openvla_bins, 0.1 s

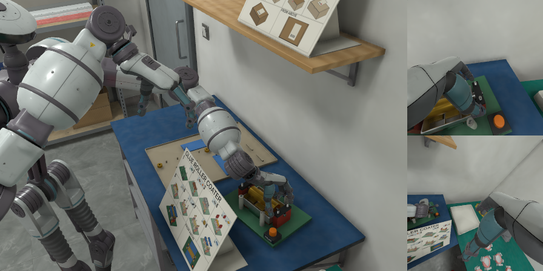R -96 -53 939, 6 83 56, 92 17 -34, 119, tips 21 -14 152, 30 130 154, 6 130 155. L 293 267 1401, 29 92 25, -80 38 -47, 57, tips 22 -5 154, 21 -111 155, 9 -54 92. Base. Camera 1118, -6 -83 -56

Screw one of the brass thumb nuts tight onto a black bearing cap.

128 128 128 128 128 128 255 128 128 128 128 128 128 128 128 128 127 121 123 128 128 128 123 128 128 128 128 128 128 128 128 128 128 128 128
